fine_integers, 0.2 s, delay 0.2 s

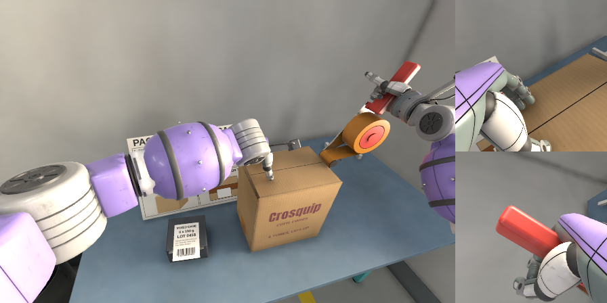R 581 -531 485, 92 35 19, 39 -83 -40, 0, tips 22 33 124, 20 34 97, 6 36 69, -10 37 69. L 528 -241 284, 0 -33 -94, -97 24 -8, 56, tips 18 -17 124, 21 -88 126, 4 -88 125, -12 -87 122. Base. Head -15 38. Camera 136 -22 681, 76 -20 -61, -26 -97 0
58098,-53076,48467,-16985,534,-18946,0,2233,3326,12390,2044,3443,9693,554,3591,6905,-954,3730,6886,52825,-24115,28414,17742,-23026,3892,5590,1759,-1681,12422,2108,-8755,12583,402,-8789,12489,-1174,-8663,12158,0,0,0,-2622,6625

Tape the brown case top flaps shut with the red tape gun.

58229,-49108,50030,-18382,-1394,-19500,0,2296,4850,11987,2051,2791,8911,561,3650,6735,-936,3838,6564,52657,-24049,27551,17736,-23039,3822,6667,1462,-592,12467,2105,-8776,12582,406,-8770,12492,-1239,-8938,12192,4,-7,-3,-2611,6628
